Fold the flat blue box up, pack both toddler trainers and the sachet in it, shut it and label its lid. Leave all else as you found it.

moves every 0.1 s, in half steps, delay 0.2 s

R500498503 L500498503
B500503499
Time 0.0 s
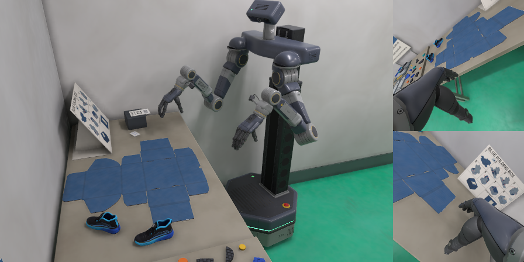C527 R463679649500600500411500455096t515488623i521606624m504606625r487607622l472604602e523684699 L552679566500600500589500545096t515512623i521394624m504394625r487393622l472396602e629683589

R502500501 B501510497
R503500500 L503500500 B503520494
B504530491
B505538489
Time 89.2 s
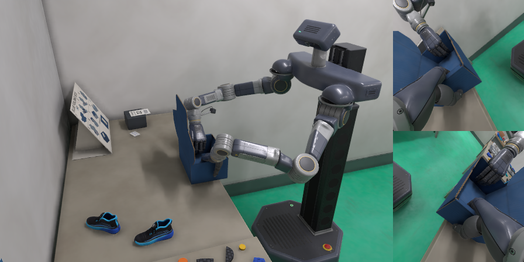C527 R500704592491599509530511405003t515538624i520556625m505556625r488555621l473553608e540658672 L516701534495600498528499404005t516453621i521434624m504433624r487433621l473432610e595668494

L499542512t500497499m500499501
L498542509t500496499i500499500
L499538507t500496499m500499500
L499536507500502497500m500499500
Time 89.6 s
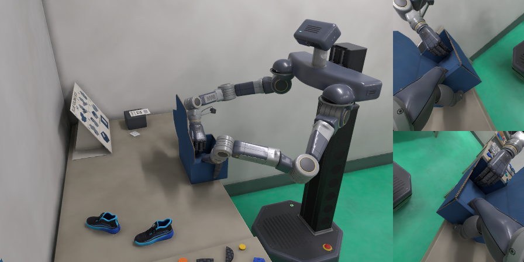C527 R500705592491599509530511405003t515538624i520556625m505556625r488555621l473553608e540658671 L516703535494600498528500404009t516456622i520434624m504432624r487433621l473431609e595669495

Lt501496499
L501534506i500499500
hold
hold
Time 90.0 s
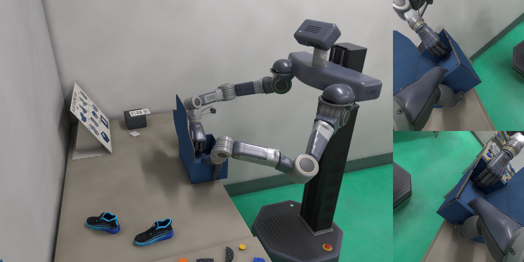C527 R501705592491599509530511405003t515538624i519556625m505556625r488555621l473553608e540658671 L516703535494600499528500404011t515458622i521432624m504431624r488433621l473431609e595669495

hold
hold
hold
hold
Lt500495499
hold
hold
hold
hold
Lt501495499
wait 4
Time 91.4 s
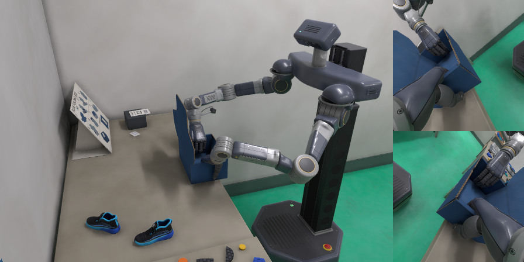C527 R501704592491599509530511405003t515538624i519556625m505556625r488555621l473553608e540658671 L516704536493600499528501404013t515459623i521432624m504431624r487433621l473431610e595670495

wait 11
L498532506t500497499
L495532509t500504501i500502501m500502501l500501500
L497534508498504496500t500507501i500503501m500504501r500501501
L498536506t500511501i500504501m500504501r500502501l500502500
L499538504
L500542503r500501500
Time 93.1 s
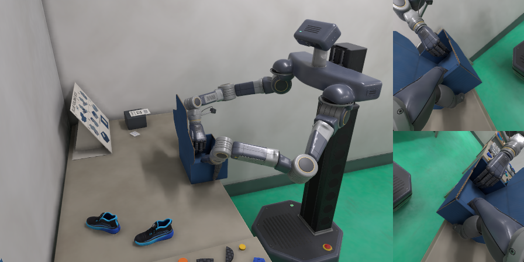C527 R501704592491599509530511405003t515538624i519556625m505556625r488555621l473553608e540658671 L515704536493600500526501404016t515464624i521433625m504433625r488433621l472432610e594670496

L500544503
Rt504535481m500494498r500498499 L500548500
L500548500494500495500
hold
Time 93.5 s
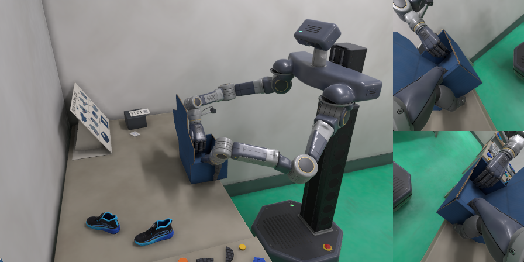C527 R501704592491599509530511405003t515538624i519556625m505556625r488555621l473553608e540658671 L515704537493600501526503404021t515471624i521436626m504435625r488435622l472433610e594670496

hold
R498508503497502498500t503530485i501484493m500496499r500499500l500498499 L501536498t500495500i500506500m500505500r500505500l500506500
R498500503488504496500t502526488i501486494m500497499 L501522498
R498496503486506495500t501523490i500488495r500499500l501499500 L501510498i500506500m500506500r500505500l500506500e497490498
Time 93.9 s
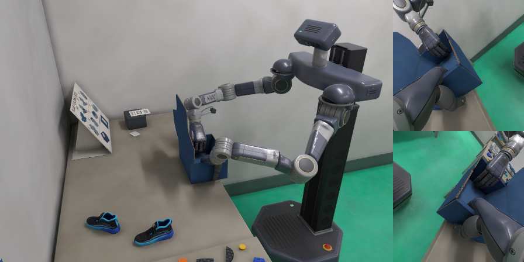C527 R501704592491599509530511405003t515538624i519556625m504556625r487556621l473553609e540658671 L515704537492600501527503404021t515471624i521436626m504435625r488435622l472433610e595670496

R498490503486506495500t501521492i499491497m500498500r500499500 L498498499t500496500i500507500m500506500r500506500l501506500
R484490498t500520492i499492497m500499500l501497499 L485498496t500496500i500502500m500506500r500505500l500506500
R469492494t500519493 L471500492t500496500i500502499m500501499r500501500l500506500
R461494492497500500500i499493497e485484468 L464500487t500496500m500499499
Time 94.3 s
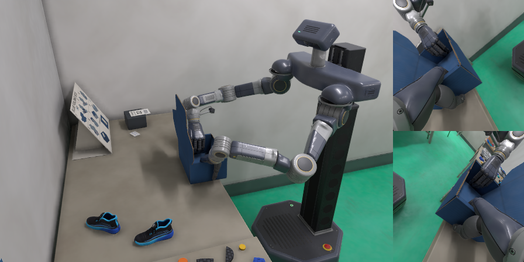C527 R499704592495600500527501404005t515537624i522557625m504557626r487557622l473555609e542661674 L514703536494600499526500403009t515466624i521442627m504441626r487441622l472441610e594669495

R459496491t500518493e486484466 L464500487500498500500t500495498i500507498m500503498r500502499l501502499
R459496491l501497499e487486462 L463500486t501489496i500511497m500507498l501503499
R459496491496500502500t500517494i499493498e486486459 L463502486t501484494i499514496
R458498492 L463502486t501484494i499512496
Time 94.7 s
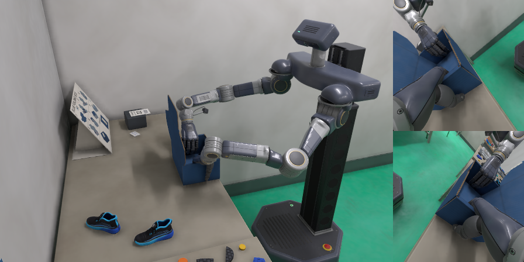C527 R491703590495600500527502404005t515537624i522557625m504557626r487557622l473555609e538658667 L506703534495600499526500404006t515464624i521443626m504442625r487442622l472444610e588664499

R461498492i499493498 L466504489497498500500r501502499
R477498497 L481502492l501503499
R492496501t501517494
L502500497500498500500
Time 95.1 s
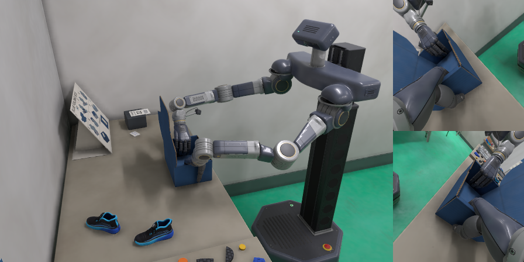C527 R482703587495600500528502404005t515537624i522557625m504557626r487557622l473555609e536655658 L497703532495600498527500404004t515464624i521444626m504444625r488443622l472444610e580659505

R502496504497500500500
hold
Rt500513496i500495498m500499500r500499500l500498499 L504504498t501488496i499508497m500504499r500501500l501502499
R500496503t500504499i500498499l500499500 L504502498t500496499i500503499m500501500r500501500l500501500
Rt500499500i500501500m500501500r500501500l500501500 L503500500t500501500i500499500m500499500r500499500l500499500
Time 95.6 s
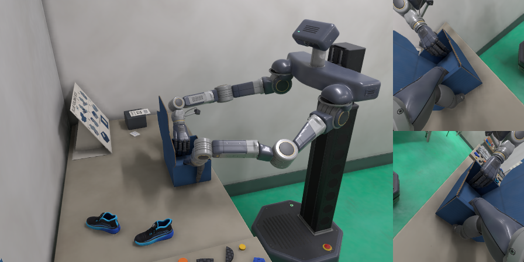C527 R482703587495600500528501404005t515537624i522557626m504557626r487557622l473555609e535654656 L497703532495600498527500404004t515464624i521444626m504444625r488443621l472445610e579658506

R502494501t500498500i500502500m500502500r500502500l500502500 L503498500t500502500i500498500m500498500r500498500l500498500
R503492502t500497500i500503500m500504500r500504500l500502500 L503496500t500503500i500497500m500496500r500496500l500497500
R503484502t500496500i500505500m500505500r500505500l500505500 L503486500t500504500i500496500m500496500r500495500l500496500
R503474502t500489500i500511500m500511500r500512500l499512500 L504474501t500511500i500487499m500488499r500488500l501489500
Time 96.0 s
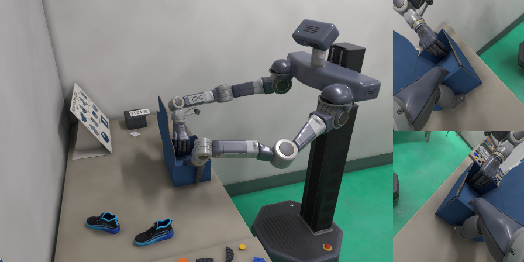C527 R482703587495600500528501404010t515534625i522558626m504559626r487558622l473557609e535654656 L497703532495600498527500404009t515466624i521442626m504442626r488442622l472443610e579658506

R503456502t500482500i499518500m500517500r500517500l499516501 L504456501t500519500i500482499m500487499r500483500l500483500
R503440500t500478500i499522500m500521500r500522500l500521501 L502438501t500523500i500479500m500482500r500479500l500478501
R503428500t500483499m500516499l499519500 L503426502t500516500i500483500m500483500l499480500
R504422501r501510499l501513499e494456495 L503422502r500490500l501488499e490456500
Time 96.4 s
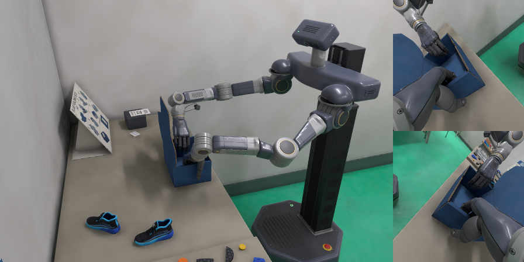C527 R482697587495600499528500404030t515525625i522569626m504569626r487569622l472568610e535652657 L497698532495600498528500404029t515476625i521431626m504432625r488430622l472432610e579656505

R504420501e493452492 L503422502t500503500l501495498e489450501
R502426501t500499500e497458488 L503426500
R503456500 L502454501
R503486500
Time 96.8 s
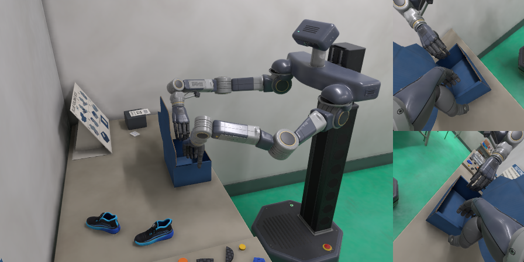C527 R482678587495600499528500404062t515508624i521585626m504585625r488586621l473588610e534643657 L497679532495600498528500404062t515492625i521414626m504415625r488414622l473413609e578647504

hold
hold
L504500501
hold
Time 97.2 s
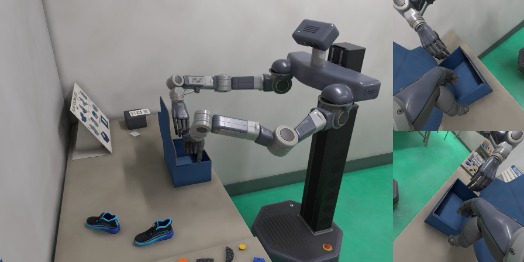C527 R482674587495600499528500404062t515508624i521585626m504585625r488586621l473588610e534640656 L497675532495600498528500404063t515492625i521414626m504415625r488414622l473412609e577644505

R503500502
R505500504
hold
hold
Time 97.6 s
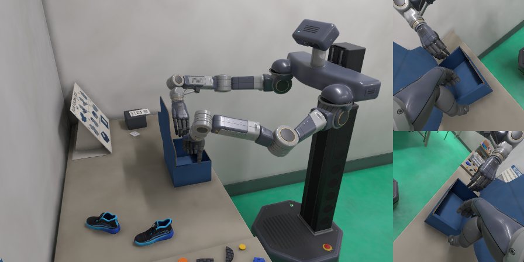C527 R482675587495600499528500404062t515508624i521585626m504585625r488586621l473588610e534640656 L497675532495600498528500404063t515492625i521414626m504415625r488414622l473412609e577644504

hold
R516478525499504504500 L530480501500490500500
R529462553497506508500 L561464499501478498500
R541468575498508509500 L586472501501476498500
R547486587499508507500e532514599 L597490502501478498500
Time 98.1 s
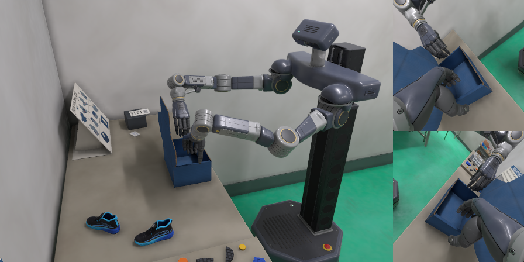C527 R483673589494600499527500404062t515508624i521585626m504585625r488586621l473588610e534640660 L499674532495600498531500405063t515492625i521414626m504415625r488414622l473412609e579645502

R547498590498508506500 L601502500501478498500e579544447
R545500588498506506500 L601504500502478497500e580540456
R545498588499506507500 L600502499502478497500e578534465
R545496588499506507500 L600502499502478497500e579530470
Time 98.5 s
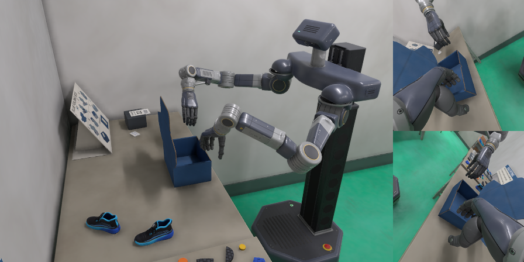C527 R492669607487599498521500402062t515508624i521585626m504585625r488586621l473588610e542644683 L519670531496600498547500412063t515492625i521414626m504415625r488414622l473412609e596654488

R545496588498506506500 L601502500501478498500
R545498588498506506500 L601502500501478498500
R545498588498508509500 L598502500502478497500
R543498582499508507500e570518550 L598502500501480496500e577522492
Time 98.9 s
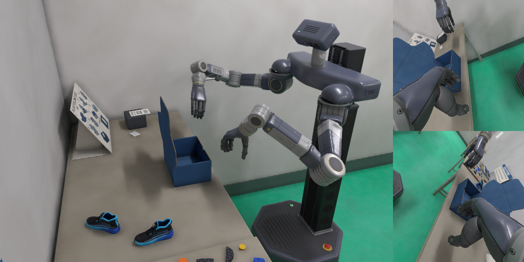C527 R501668627481598497516500401062t515508624i521585626m504585625r488586621l473588610e555649701 L541671531497600499562501422063t515492625i521414626m504415625r488414622l473412609e614662481

R528498549 L601502500501480496500e581518497
R511498516500500500500 L592502498502480497500e578522505
L555502497501488498500
L518500499
